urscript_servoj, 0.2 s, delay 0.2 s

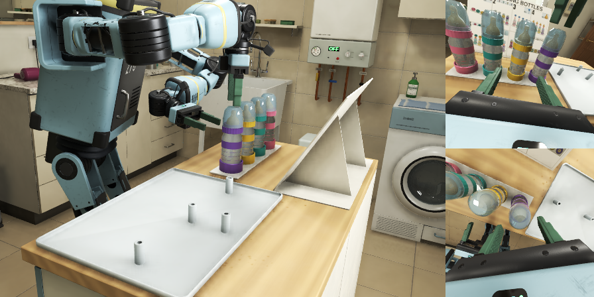R joints 104 47 -81 108 94 -99 47, 440 -226 213, 0 -1 -100, 25 -97 1, 72. L joints 80 5 -118 121 -24 -97 -77, 358 -91 104, 89 -43 -17, -44 -90 -1, 74. Torso joints 498. Base. Camera 509 -1300 416, -8 95 -31, 99 10 5
servoj([1.8137, 0.8266, -1.4174, 1.8935, 1.6384, -1.7352, 0.8168]) # right
rq_move(89) # right
servoj([1.3942, 0.0914, -2.0589, 2.1104, -0.4117, -1.6906, -1.3494]) # left
rq_move(84) # left
set_torso([0.498])
set_base([0.000, 0.000, 0.0000])

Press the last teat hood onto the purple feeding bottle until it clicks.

servoj([1.9247, 0.9134, -1.3614, 2.0502, 1.7938, -1.8196, 0.9154]) # right
servoj([1.3956, 0.0916, -2.0580, 2.1115, -0.4111, -1.6910, -1.3504]) # left
set_base([0.000, 0.000, 0.0002])
